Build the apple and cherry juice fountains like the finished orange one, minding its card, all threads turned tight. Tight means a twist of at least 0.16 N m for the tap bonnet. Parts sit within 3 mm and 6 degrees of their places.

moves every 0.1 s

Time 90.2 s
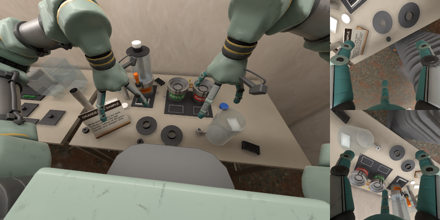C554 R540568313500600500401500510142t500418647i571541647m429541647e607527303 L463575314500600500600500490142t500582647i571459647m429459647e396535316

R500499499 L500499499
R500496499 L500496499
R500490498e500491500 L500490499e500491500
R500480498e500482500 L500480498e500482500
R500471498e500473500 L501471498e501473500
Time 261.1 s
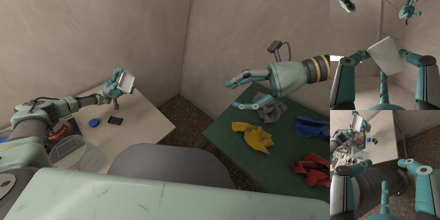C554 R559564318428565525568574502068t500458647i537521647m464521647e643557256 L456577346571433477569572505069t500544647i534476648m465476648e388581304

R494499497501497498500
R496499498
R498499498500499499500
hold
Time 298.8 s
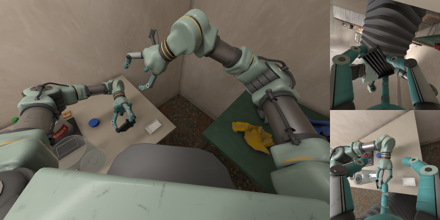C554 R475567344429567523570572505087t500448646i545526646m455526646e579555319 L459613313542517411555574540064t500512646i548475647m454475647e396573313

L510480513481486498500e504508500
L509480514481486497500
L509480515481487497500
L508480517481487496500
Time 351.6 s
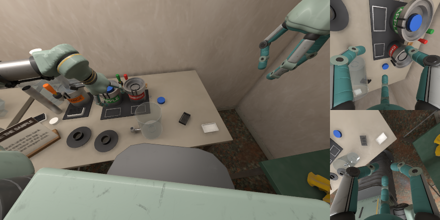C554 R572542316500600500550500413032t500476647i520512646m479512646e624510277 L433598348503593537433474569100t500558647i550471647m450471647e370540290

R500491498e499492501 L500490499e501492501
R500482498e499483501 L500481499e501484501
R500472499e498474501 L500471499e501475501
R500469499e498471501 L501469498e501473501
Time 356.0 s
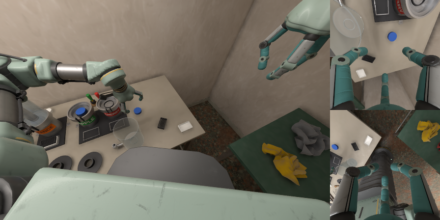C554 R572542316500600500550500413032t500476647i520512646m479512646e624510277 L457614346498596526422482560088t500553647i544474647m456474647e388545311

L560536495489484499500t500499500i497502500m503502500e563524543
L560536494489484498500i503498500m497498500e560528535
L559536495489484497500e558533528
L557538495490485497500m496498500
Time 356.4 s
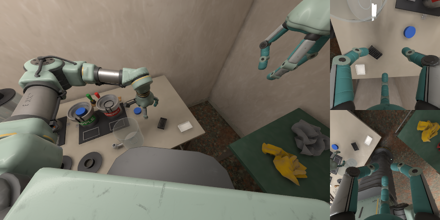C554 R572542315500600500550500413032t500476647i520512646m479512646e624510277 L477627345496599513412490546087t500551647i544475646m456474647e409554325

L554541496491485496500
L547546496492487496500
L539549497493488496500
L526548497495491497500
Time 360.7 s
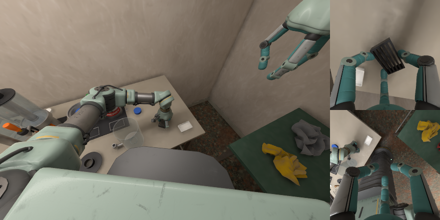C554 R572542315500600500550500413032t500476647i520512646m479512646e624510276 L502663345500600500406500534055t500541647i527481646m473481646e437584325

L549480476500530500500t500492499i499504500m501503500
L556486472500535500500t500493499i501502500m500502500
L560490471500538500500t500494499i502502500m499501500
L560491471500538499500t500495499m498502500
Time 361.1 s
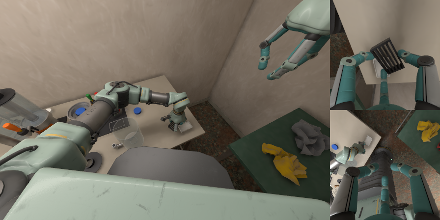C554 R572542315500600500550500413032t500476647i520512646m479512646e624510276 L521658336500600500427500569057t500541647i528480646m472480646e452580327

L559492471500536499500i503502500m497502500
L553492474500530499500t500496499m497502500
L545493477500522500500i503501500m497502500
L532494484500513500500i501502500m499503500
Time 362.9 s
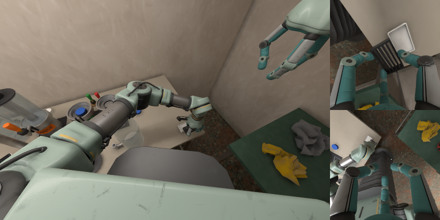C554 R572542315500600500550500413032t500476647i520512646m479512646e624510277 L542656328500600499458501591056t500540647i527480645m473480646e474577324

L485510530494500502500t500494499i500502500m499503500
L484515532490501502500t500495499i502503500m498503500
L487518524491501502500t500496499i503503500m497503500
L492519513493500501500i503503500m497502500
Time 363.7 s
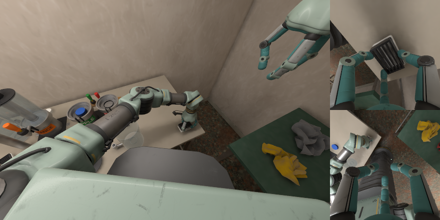C554 R572542315500600500550500413032t500476647i520512646m479512646e624510277 L536665339498599487458511590058t500540647i529480646m471480646e476581322

Lt500491498i494506498m506506498
Li496504499m504505499
Lt500494499i498503500m501503500
Lt500495499i500502500m500502500
Lt500496500i501502500m499502500
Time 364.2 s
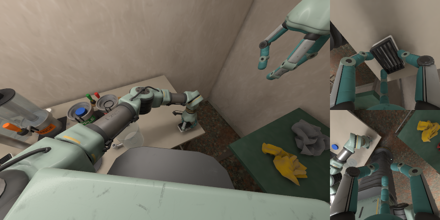C554 R572542315500600500550500413032t500476647i520512646m479512646e624510277 L536665339498599487458511590058t500540647i528479646m471479646e476581322

Lt500497500i501502500m499502500
Li502502500m498502500
Lt500497499
L499499499i502501500m498501500
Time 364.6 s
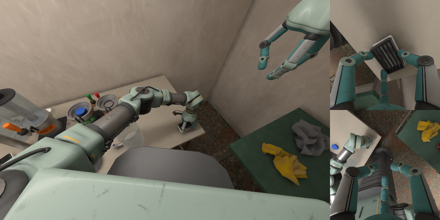C554 R572542315500600500550500413032t500476647i520512646m479512646e624510277 L536665339498599487458511590059t500541647i529479646m470479646e476581322

L500501499
L501502499i500502500m500502500
L502501500t500493499i495505499m505505499
L502500500501500498500t500491499i492506498m508506498
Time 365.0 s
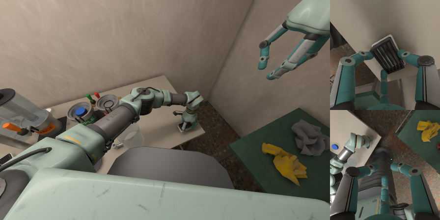C554 R572542315500600500550500413032t500476647i520512646m479512646e624510277 L537666339497599487458511590059t500540647i529479646m470479646e477582321

L500500499502499494500t500491498i494505498m507505498
L497500498503499493500t500493499i497503499m503503499
Lt500495499i500503500m500502500
L496499500t500496499i502502500m498502500
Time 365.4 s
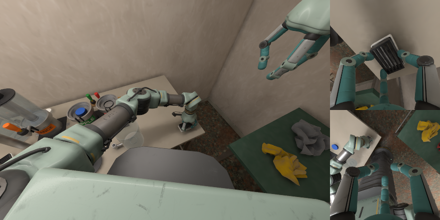C554 R572542315500600500550500413032t500476647i520512646m479512646e623510277 L537666339503599490458511590057t500540647i527479646m473479646e472583322

L497499501500500499500t500497499i502502500m498502500
L498500502502500500500i502502500m497502500
L499501499506500502500i502502500
L500503497509500504500t500497500
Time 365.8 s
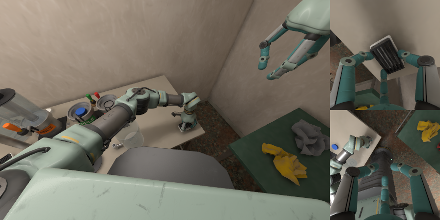C554 R572542315500600500550500413032t500476647i520512646m479512646e624510277 L537667340504600491458510590059t500540647i528479646m471479646e472583322

L500503496509500504500t500495500i499503500m501503500
L499502497t500493499i497504499m504504499
hold
Lt500495499i499503500m501502500
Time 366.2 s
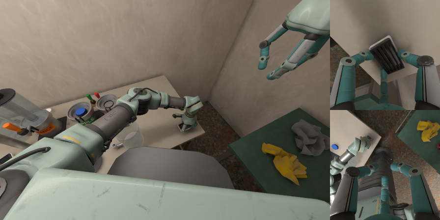C554 R572542315500600500550500413032t500476647i520512646m479512646e624510277 L537668340500600500458500591058t500540647i528480646m472480646e473583322

Lt500496499i500502500m500502500
Lt500497499i501502500m499502500
Li502502500m498502500
hold
Lt500499500i500501500m500501500
L499498499t500501500i500499500m500499500
Lt500502500i502499500m498499500
L499497499t500503500i503498500m497498500
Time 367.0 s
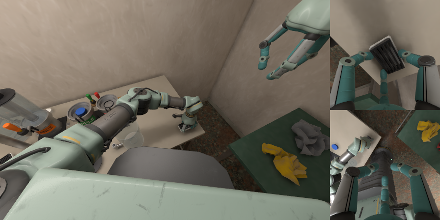C554 R572542315500600500550500413032t500476647i520512646m479512646e624510277 L537668340500600500458500591062t500543647i530478646m470478646e473583322

L499496499t500504500i504498500m496498500
L499495498t500506500i510496501m490496501
L499490499t500504500i509498501m491498501
L499485499i507499500m493499500
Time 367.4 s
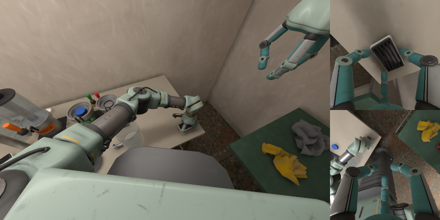C554 R572542315500600500550500413032t500476647i520512646m479512646e624510277 L537666339500600500458500591078t500548647i539475647m461476647e473582323

L499485499i504500500
Lm498500500
hold
hold
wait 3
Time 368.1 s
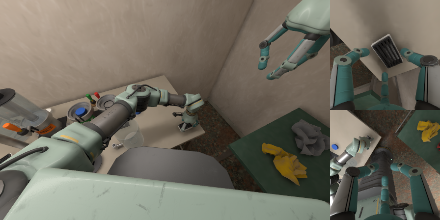C554 R572542315500600500550500413032t500476647i520512646m479512646e624510277 L537663339500600500458500591080t500548647i541476647m458476647e472580324

Lt500515500i491506501m509506501
Li495504503m505503503
Lt500513499i495503502m505503502
Lt500509500i495503502m505503502
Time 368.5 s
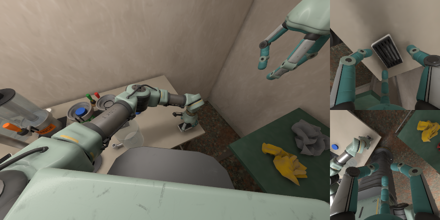C554 R572542315500600500550500413032t500476647i520512646m479512646e624510277 L537663339500600500458500591082t500563647i536479649m464479649e472580324

Lt500507500i494504502m506504502
Lt500506500i493504501m507504501
Lt500506500i492505500m508505500
Lt500506499i491505499m509505499
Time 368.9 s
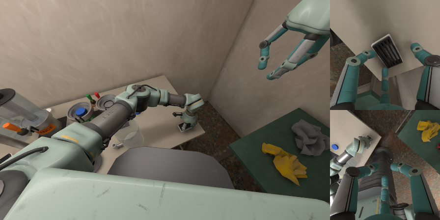C554 R572542315500600500550500413032t500476647i520512646m479512646e624510277 L537663339500600500458500591076t500571647i529484651m471483650e472580324

Lt500505500i491505499m509505499
Lt500503500i491505499m509505499
Li491505498m509505498
Li491505498m509505498
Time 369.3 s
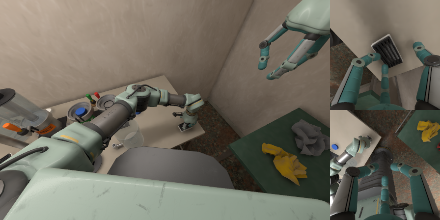C554 R572542315500600500550500413032t500476647i520512646m479512646e624510277 L537663339500600500458500591061t500576647i517490649m483490649e472580324

Li491505498m509505498
Li493504498m507504498
L501501493t500501500
L506505483501500500500
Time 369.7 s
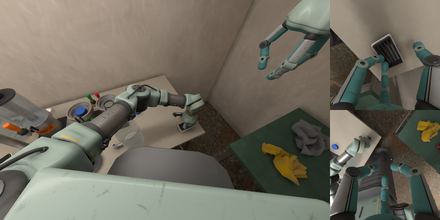C554 R572542315500600500550500413032t500476647i520512646m479512646e624510277 L537664339500600500458500591050t500577647i509495647m491495647e473580324

L509513478
L507520483
L502521492
L499514498
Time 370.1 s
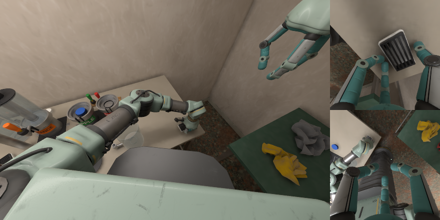C554 R572542315500600500550500413032t500476647i520512646m479512646e623510277 L540670334500600500458500591050t500578647i509495647m491495647e475584321

hold
hold
hold
hold
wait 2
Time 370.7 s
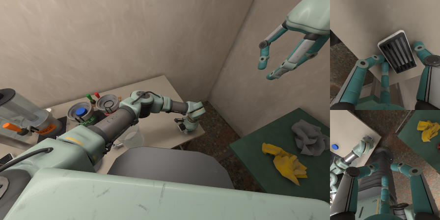C554 R572542315500600500550500413032t500476647i520512646m479512646e624510277 L540671334500600500458500591050t500578647i509495647m491495647e476585320

Lt500491502
hold
Lt500492501
Lt500494500
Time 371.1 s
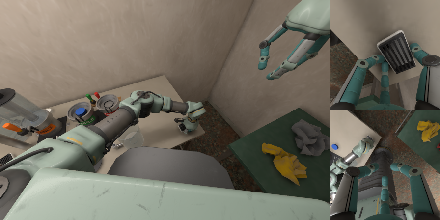C554 R572542315500600500550500413032t500476647i520512646m479512646e624510277 L540671334500600500458500591044t500569648i509495647m491495647e476585320

Lt500495500
Lt500494500
Lt500493500
Lt500492500
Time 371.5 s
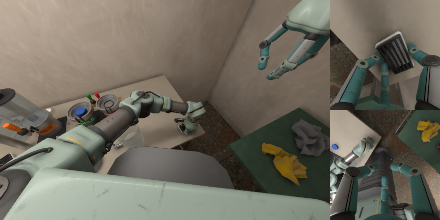C554 R572542315500600500550500413032t500476647i520512646m479512646e624510277 L540671334500600500458500591041t500563648i509494647m491494647e476585320

Lt500491500i500502500m501502500
Lt500489500i500504500m501504500
Lt500488500i500506499m501506499
Lt500487500i499507498m501507498
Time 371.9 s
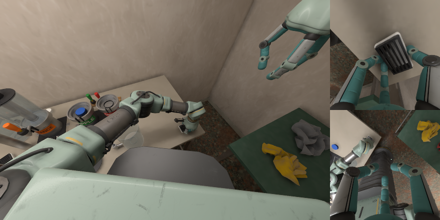C554 R572542315500600500550500413032t500476647i520512646m479512646e624510277 L540671334500600500458500591040t500561648i509493647m491493647e476585320

Lt500486500i498508497m502508497
hold
L499494499
L499484499
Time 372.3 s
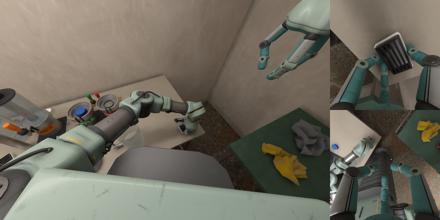C554 R572542315500600500550500413032t500476647i520512646m479512646e624510277 L540671334500600500458500591039t500560648i509493647m492493647e475585320

L499468499
L499452499
L499440499
L499432499
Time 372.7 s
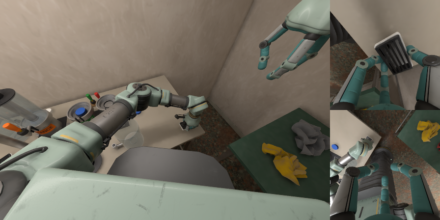C554 R572542315500600500550500413032t500476647i520512646m479512646e623510277 L540660334500600501458499591039t500560648i509493647m492493647e473577325

L494431503
L485434511
L473448523
L461467534
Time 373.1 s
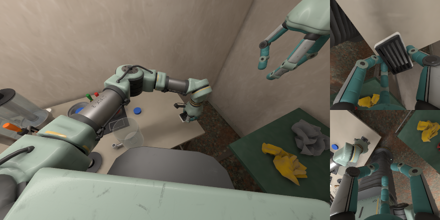C554 R572542315500600500550500413032t500476647i520512646m479512646e623510277 L536636337500600501458499591039t500560648i509493647m492493647e467562330

L452486543
L447500547
L446507547
L446510547500501500500
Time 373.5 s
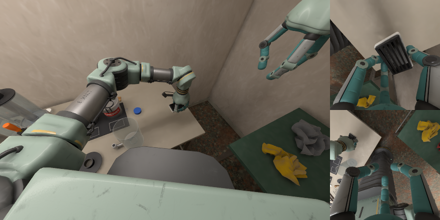C554 R572542315500600500550500413032t500476647i520512646m479512646e624510277 L520634353500600500458500591039t500560648i509493647m492493647e454559332

L447511546
L447510547
L447510547
L446510546
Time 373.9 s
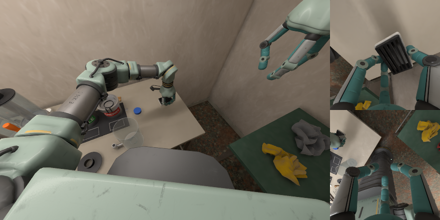C554 R572542315500600500550500413032t500476647i520512646m479512646e624510276 L502638369500600500459500591039t500560648i509493647m492493647e444560332

L443512541
L439513533
L436513518
L434513500
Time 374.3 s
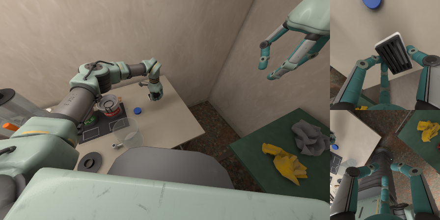C554 R572542315500600500550500413032t500476647i520512646m479512646e624510276 L482643381500600500459500591039t500560648i509493647m492493647e436563331

L436513481
L440512465
L445511454
L448510449
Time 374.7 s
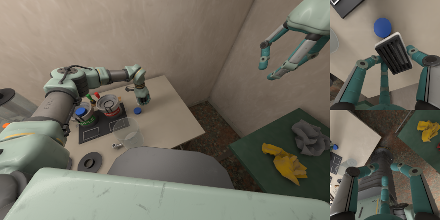C554 R572542315500600500550500413032t500476647i520512646m479512646e624510276 L464647375500600500459500591039t500560648i509493647m492493647e414564325

L449510448
L450510449
L450511449
L450511448
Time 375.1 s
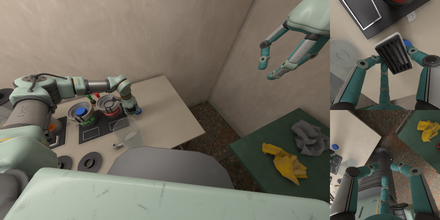C554 R572542315500600500550500413032t500476647i520512646m479512646e624510276 L445651356500600501459499591039t500560648i509493647m492493647e394564314

L450511449
L451510449
L455509453
L462507460499500500500
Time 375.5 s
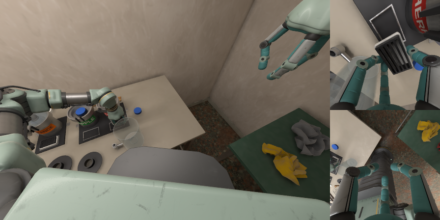C554 R572542315500600500550500413032t500476647i520512646m479512646e625510277 L430655341500600501459500591039t500560648i509493647m492493647e378564300

L473505471
L485502484
L494500493
L499499498
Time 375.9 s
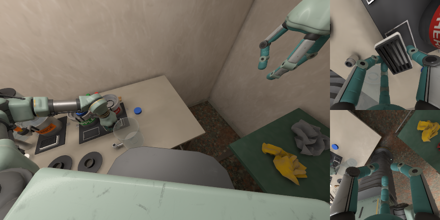C554 R572542316500600500550500413032t500476647i520512646m479512646e625510277 L421657332500600500459500591039t500560648i509493647m492493647e373564293

hold
hold
hold
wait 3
L502498499
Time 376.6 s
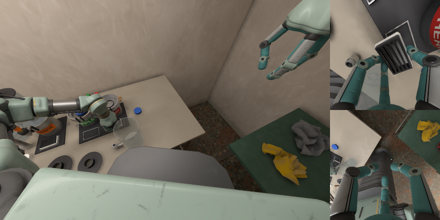C554 R572542315500600500550500413032t500476647i520512646m479512646e625510277 L421657332500600500459500591039t500560648i509493647m492493647e373564293

hold
hold
hold
hold
L499507503
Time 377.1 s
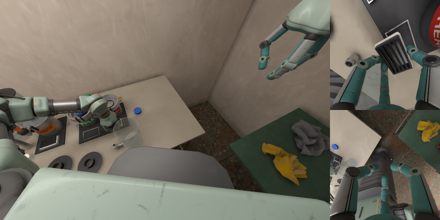C554 R572542315500600500550500413032t500476647i520512646m479512646e625510277 L421657332500600500459500591039t500560648i509493647m492493647e373564293

L498514507500500501500
L497521512500500503500e513509515
L497522516501500504500
L497517517501500507500
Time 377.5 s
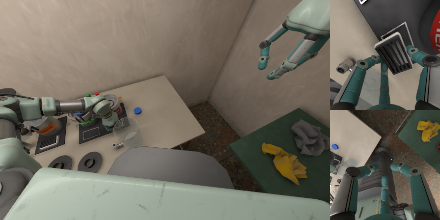C554 R572542316500600500550500413032t500476647i520512646m479512646e625510277 L420663335498600499459500591039t500560648i509493647m492493647e376566297

L497510516501500508500
L498504511501500507500
hold
hold
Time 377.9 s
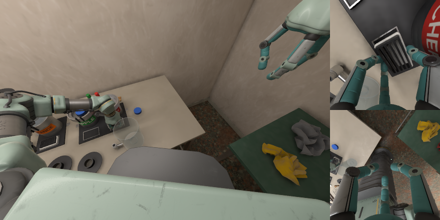C554 R572542315500600500550500413032t500476647i520512646m479512646e624510276 L419666340490600500459496591039t500560648i509493647m492493647e381568301

L500498499
hold
hold
hold
L501501499
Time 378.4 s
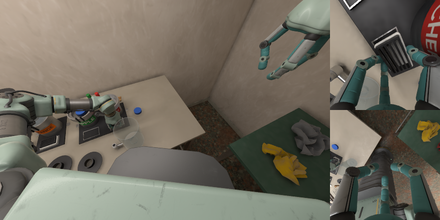C554 R572542315500600500550500413032t500476647i520512646m479512646e625510277 L419666340490600500459495591039t500560648i509493647m492493647e381568301

L501503499500499501500
L502504498
L504502498
L505500497
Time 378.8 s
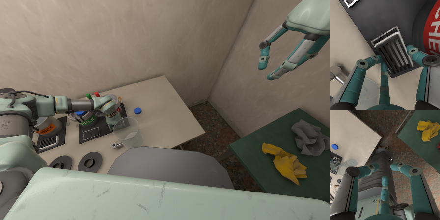C554 R572542315500600500550500413032t500476647i520512646m479512646e625510277 L420668340489599500458495591039t500560648i509493647m492493647e382569302

L506499497
L504499498498500499500t500488500
L501499500496500498500
L500499500496500498500
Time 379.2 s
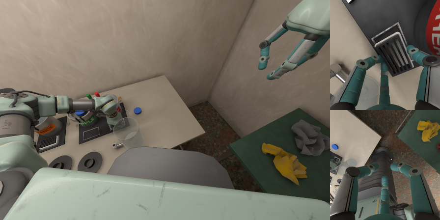C554 R572542315500600500550500413032t500476647i520512646m479512646e625510277 L421668339490600498458497591039t500561647i509494647m492494647e382569302

Lm501506498
hold
hold
Lt500507499i503498500m497498500
